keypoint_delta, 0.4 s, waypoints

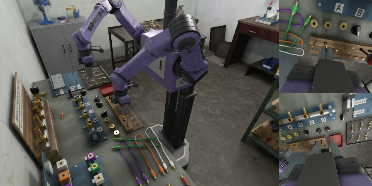R -292 496 833, 0 100 0, -48 0 88, 34. L -93 611 643, 0 100 0, -49 0 87, 6. Base. Camera 1548, -1 61 79, 100 1 0

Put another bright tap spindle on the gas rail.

R616573415494500512505500490 L384442454504500494497500505 B500500500
